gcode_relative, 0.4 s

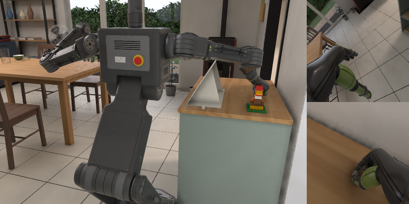R 567 -568 831, 33 5 -94, 13 -99 0, 3, tips 15 33 124, 16 57 125, 6 44 71, -10 40 63, -21 39 57. L 388 444 1028, 0 0 -100, -100 0 0, 96, tips 15 12 123, 21 -106 124, 4 -106 125, -13 -107 122, -28 -104 102. Base. Camera -1017 -465 1265, 89 33 -31, 35 -94 0

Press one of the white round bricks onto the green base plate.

T1 G91 G1 X-2.5 Y-1.0 Z6.7 A0.0 B0.0 C0.0 S0.0
T1 M100 (middle) 0.1 0.2 -2.5
T1 M100 (ring) 0.1 -0.1 -2.5
T1 M100 (little) -0.4 0.1 -2.3
